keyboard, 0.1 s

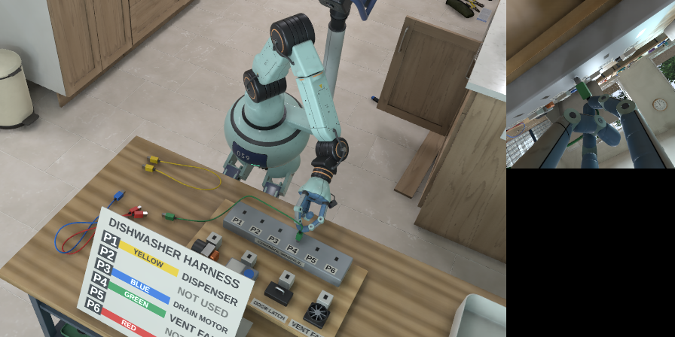R 243 1224 944, -34 44 -83, 22 -82 -53, 10, tips 0 29 102, 5 2 142, -5 0 141. Base. Camera 1333, 6 72 69, 100 -9 0

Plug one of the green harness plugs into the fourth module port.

> z13
